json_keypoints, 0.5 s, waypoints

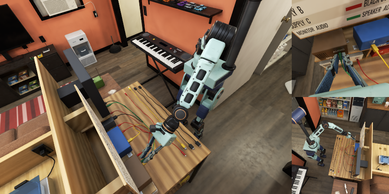R 725 250 185, 76 -1 -65, -2 -100 0, 15. Base. Camera 800 487 889, -32 -58 -74, -80 59 -11
{"arm": {"points": [634.7, 251.5, 263.9, 725.7, 267.7, 185.4, 725.2, 232.3, 185.4]}, "base": [0.0, 0.0, 0.000]}

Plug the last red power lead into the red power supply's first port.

{"arm": {"points": [615.7, 251.8, 280.9, 706.7, 271.4, 202.4, 706.4, 230.8, 202.4]}}
